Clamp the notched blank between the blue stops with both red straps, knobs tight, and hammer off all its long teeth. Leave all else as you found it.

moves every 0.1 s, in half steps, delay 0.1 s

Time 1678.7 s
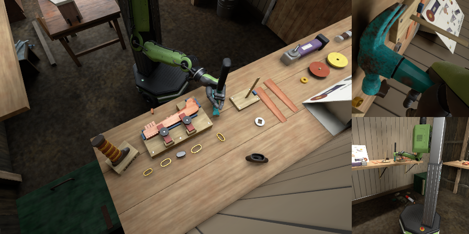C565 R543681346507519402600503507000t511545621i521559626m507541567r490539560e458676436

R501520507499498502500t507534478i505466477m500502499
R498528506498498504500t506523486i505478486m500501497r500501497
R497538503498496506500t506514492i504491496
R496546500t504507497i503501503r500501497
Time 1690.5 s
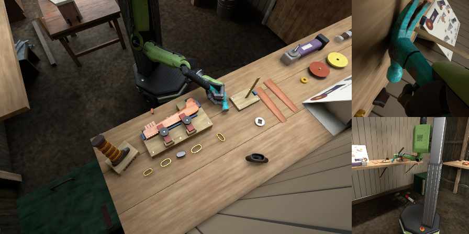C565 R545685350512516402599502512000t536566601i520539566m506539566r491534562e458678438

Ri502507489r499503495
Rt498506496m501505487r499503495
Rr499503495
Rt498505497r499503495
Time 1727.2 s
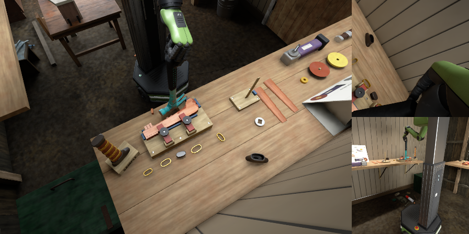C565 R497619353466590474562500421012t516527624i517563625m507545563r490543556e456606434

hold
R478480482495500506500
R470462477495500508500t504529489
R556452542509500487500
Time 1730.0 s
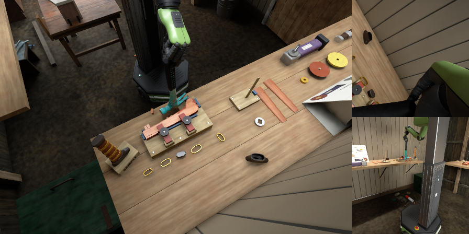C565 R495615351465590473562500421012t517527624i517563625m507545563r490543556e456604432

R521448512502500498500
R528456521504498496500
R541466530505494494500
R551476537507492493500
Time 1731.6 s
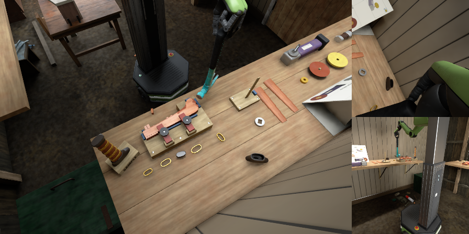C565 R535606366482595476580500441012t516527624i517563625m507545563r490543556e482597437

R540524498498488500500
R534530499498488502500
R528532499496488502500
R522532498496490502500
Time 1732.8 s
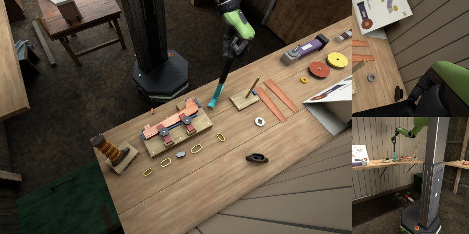C565 R546626364483594471587500451012t517527624i517563625m507545563r490543556e486599441

hold
R500500504
R499506506500498500500
R499510508
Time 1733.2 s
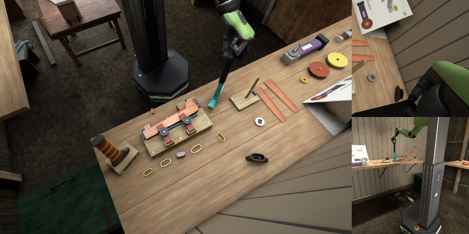C565 R546627364483594471587500451012t517527624i517563625m507545563r490543556e486599441

R499512506t502522493i502479492
Rt500508498i500493498
R500502504500500500500t500499500i500501500
R500502502t501498500i501502500
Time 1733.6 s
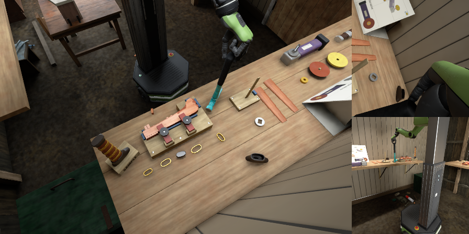C565 R546629365484594470588500452014t516526624i516564626m507545563r490543556e485601442

Rt501497500i501503500
Rt501496500i501503500
Rt499494500i499507500m500499505r500498504
Rt498496500m500500506r500499505
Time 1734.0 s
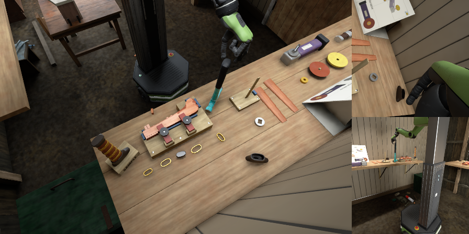C565 R546629365484594470588500452020t517521624i517569626m507545564r490543557e485601442

Rt498499500i498504500m500500506r500499505
Ri499502500m500500505r500499505
Rm500499505r500499505
Rr500499504
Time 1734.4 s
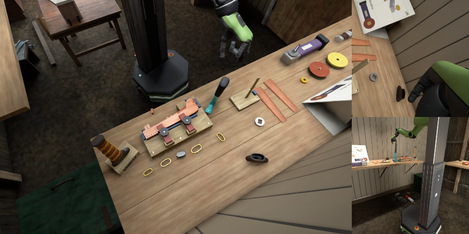C565 R546629365484594470588500452024t515520624i515573626m507544571r490541563e485601442

hold
hold
hold
hold
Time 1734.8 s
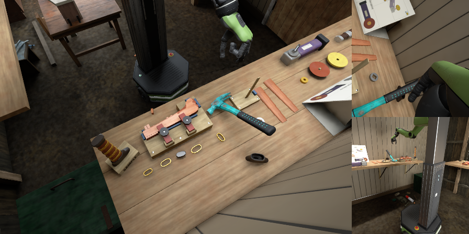C565 R546629365483594470588500452023t515520624i515573626m507544574r490540566e485601442

R500502498
hold
hold
hold
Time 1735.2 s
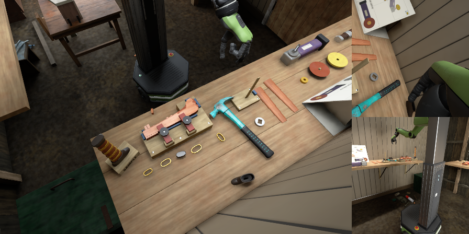C565 R546629365483594470588500452023t515520624i515573626m507544574r490540566e485600442

hold
R480502494505512494500t500492500i500508500
R457506486507528491500t500484500i500516500
R430510475512542485500t500477500i500523500
R415510469512552481500t500475498i500524498
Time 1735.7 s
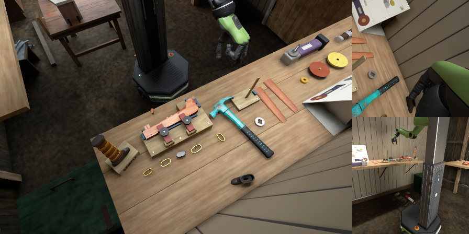C565 R540630363484596476581498441041t515509625i515586626m507544574r490540566e480603441

R406512471514558479500
R406510471512558479500
R406510471512558481500
R404510472512560481500
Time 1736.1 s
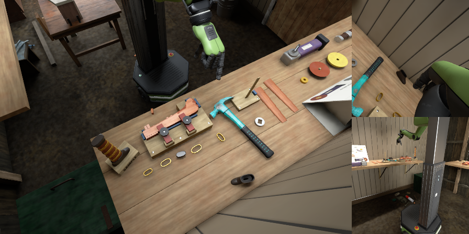C565 R521633358492599490549495413071t515488623i515605624m507544574r490540566e467607438

R404510472510560481500
R404512474510560483500
R404512476508562483500
R406510479506562482500
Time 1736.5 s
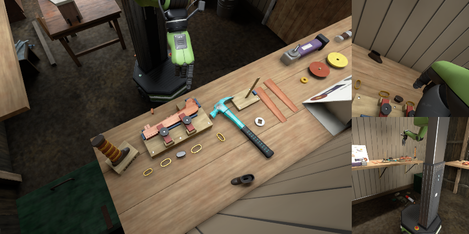C565 R504635353501600498513497401072t515488623i515605624m507544574r490540566e458607436

R403510482504562484500
R403508484502562484500
R403508484501562486500
R405510485499562486500
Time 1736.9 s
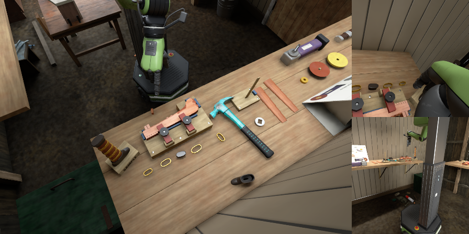C565 R483637349514599496463502407072t515488623i515605624m507544574r490540566e444607434

R407512487499562488500
R409510487497562488500
R411510489497564488500
R412510493497564490500
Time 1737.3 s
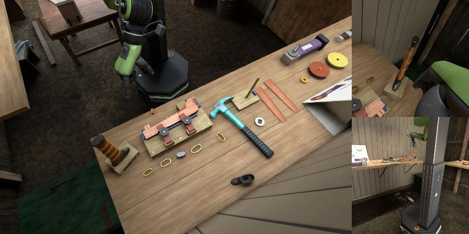C565 R464639345520597487427506432072t515488623i515605624m507544574r490540566e436604432

R416508496495562491500
R420506498493560493500
R434506499494550495500
R452504501496536498500
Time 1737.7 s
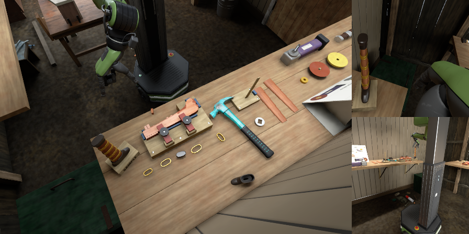C565 R447641344518595475405510470072t515488623i515605624m507544574r490540566e431602431

R474500501498520500500
R492498501498506500500
hold
R500500502
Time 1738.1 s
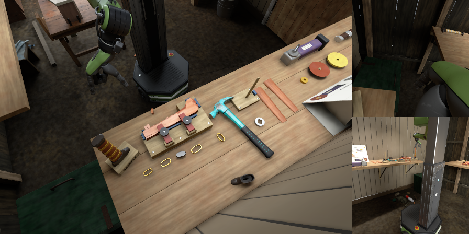C565 R442641344516594471402511481072t515488623i515605624m507544574r490540566e430601430

hold
R500500500
Ri502500500m499500507
Ri505500500m498505526
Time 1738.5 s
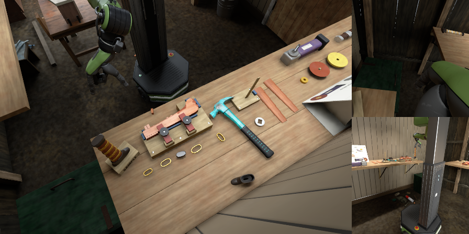C565 R442642344516594471402511481071t515488623i516605624m506543576r490540566e430601431

Ri507501500m498530544
Ri506501500m500555541
Rm501551522
Rm502534505
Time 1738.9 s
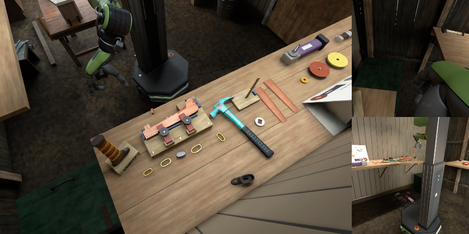C565 R442642344516594471402511481092t515488623i523606624m505584624r490540566e430601431

hold
hold
hold
B502500503
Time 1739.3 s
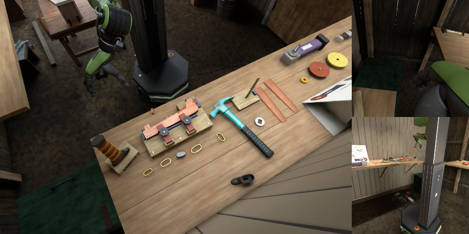C565 R442642344516594471402511481096t515488623i524606624m506606625r490540566e430601431

B508500513
B517500528
R506502497 B527501544
R511502495 B535502557
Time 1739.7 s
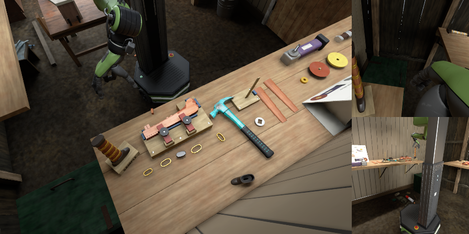C565 R459641338518594472404511474096t515488623i524606624m506606625r490540566e442601424

R511502498 B542502566
B545503571
R501498502 B547503574
B546503573
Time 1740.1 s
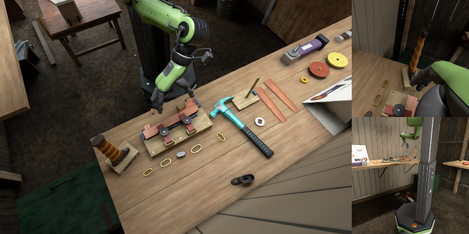C565 R514642329524594477411511455096t515488623i524606624m506606625r490540566e479601409

B543503567
B537502560
B530502548
R494498503 B522501534
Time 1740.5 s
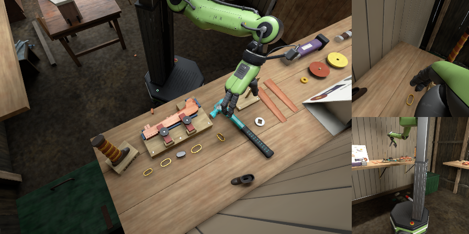C565 R558642329527595481420511441096t515488623i524606624m506606625r490540566e506601403

R492496502 B512501519
hold
R493498500
hold
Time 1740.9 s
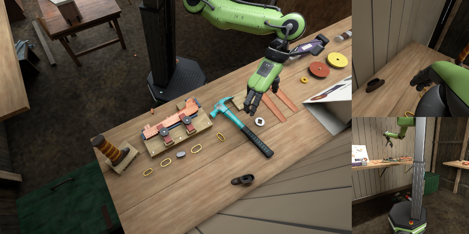C565 R570641331527594482423511438096t515488623i524606624m506606625r490540566e519601402

R500500500
hold
hold
hold
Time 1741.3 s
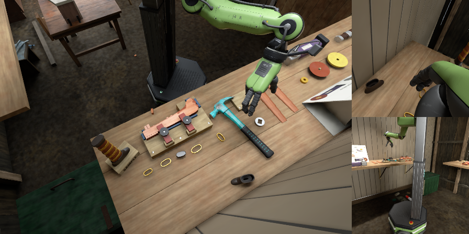C565 R570642330527594482422511438096t515488623i524606624m506606625r490540566e518601402

hold
hold
R500502500
R502510501e500510500
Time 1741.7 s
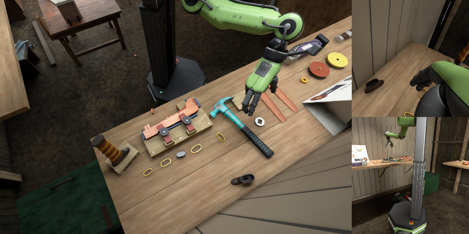C565 R570642330528594482423511438096t515488623i524606624m506606625r490540566e518601402

R502522501e500522500
R500534500e500536500
R500544500e500542500
R500552500e499546502
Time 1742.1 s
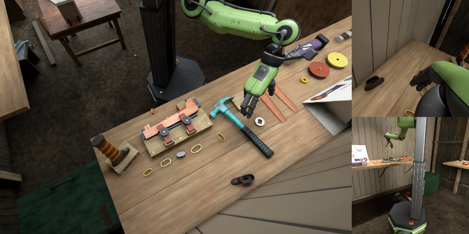C565 R570648331528594482423511438096t515488623i524606624m506606625r490540566e519608402

R500552500e499546502
R500546500e500544500
R500542500e500544500
R500544500e500544500
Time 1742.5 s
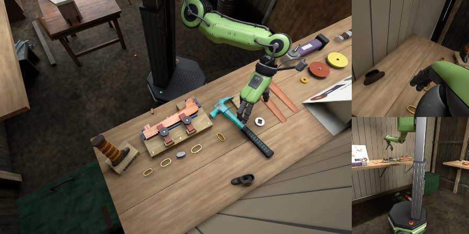C565 R570659330528594482423511438096t515488623i524606624m506606625r490540566e519617402

R500544500e500544500
R502544501e500544500
R502542501e500544500
R499544502e500544500
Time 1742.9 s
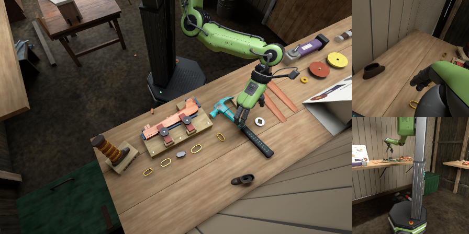C565 R570667330528594482423511438096t515488623i524606624m506606625r490540566e519624402

R500540500e500542500
R500542500e500544500
R500544500e500544500
R500544500e500544500
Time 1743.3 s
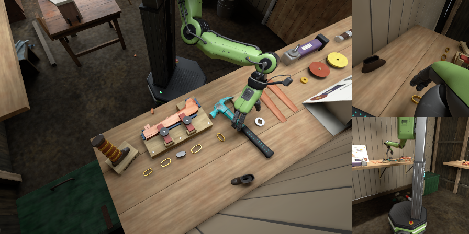C565 R570677330528594482423511438096t515488623i524606624m506606625r490540566e518636402

R500536500e501542498
R502522501e499534497
R502508501
hold
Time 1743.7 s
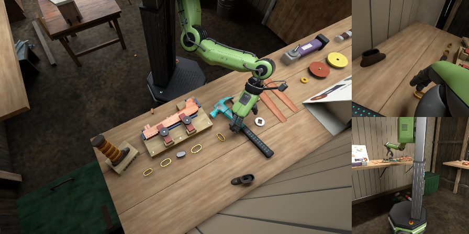C565 R570683330528594482423511438096t515488623i524606624m506606625r490540566e519643402

hold
R499502502
hold
hold
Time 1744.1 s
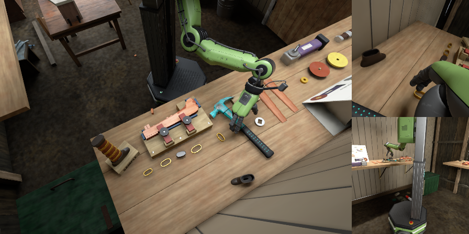C565 R570683331528594482423511438096t515488623i524606624m506606625r490540566e519642402

hold
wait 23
R502512497501500498500t500511502i500491502m500495500
R507526493502500497500t500518502i500484502m500488500
R510534492503500495500t500516501i500486501m500488500
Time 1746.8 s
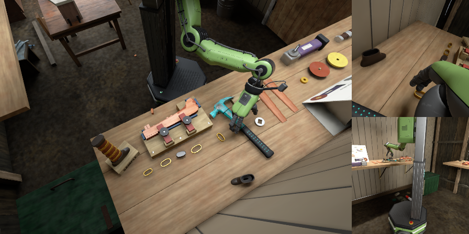C565 R570684330528594482423511438093t515494624i524600625m506603625r490540566e520643402

R510534492503500495500t500511500i500490500m500488500
R510534492t500512500i500491500m500488500
R507528493504500498500t500507500i500490500m500488500
R505516496t500503500i500502500m499500500
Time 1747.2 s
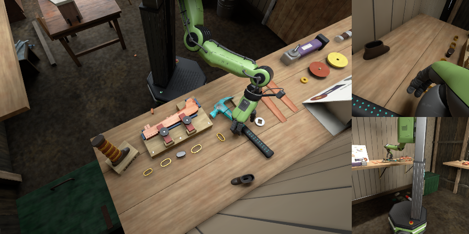C565 R572691329531594484423515438063t515509625i523586626m506588625r490540566e522642403

Rt500509499i500499499m500498499r500500499
R500500500498500499500t500501500i500496500m500496500r499500500
Rt500501500i500496500m500495500r500500501
Rt500499500i500499500m500499500r500500501
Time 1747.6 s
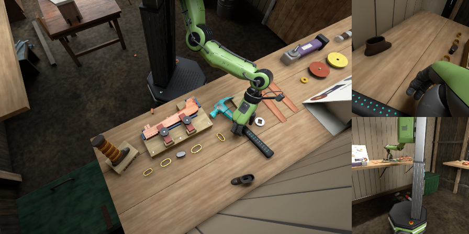C565 R573693328532594485423516438049t515517624i523581626m506581625r490540566e523642403

Rt501511498i500496499m500496499r500500499
R500502500t500499500i500499500m500499500r500500499
R503510499501500498500i500499500m500499500
R508520498502498497500r500500501
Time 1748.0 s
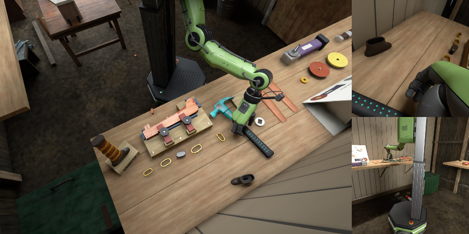C565 R573693328532594485423516438044t515519624i524579625m506579625r490540566e524642403

R511526498502498497500
R511528498502498497500
R509526497502498497500
R507522497502500497500
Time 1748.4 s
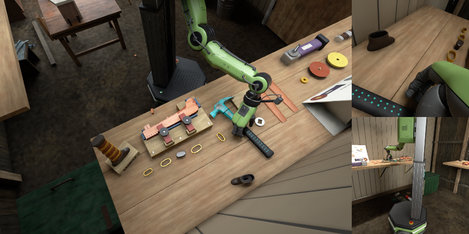C565 R575699327534593487424519437048t515515624i523578625m506579625r490540566e527641403

R504512498
hold
Rm500500501
Rt500505500i500496500m500497501
Ri500495500m500496500
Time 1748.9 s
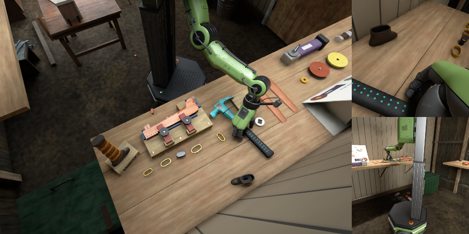C565 R576701327535593488425521438048t515515624i523578625m506578625r490540566e528641403

R502502501t500505500i500495500m500495500
Rt500504500i500495500m500495500
Rt500504500i500495500m500495500
Rt500504500i500495500m500495500
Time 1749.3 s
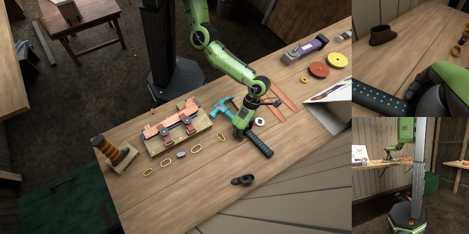C565 R576701327535593488425521438036t515521624i523572625m506572625r490540566e528641404

Rt500499500i500495500m500495500
Ri500495500m500495500
Ri500499500m500495500
Rm500495500
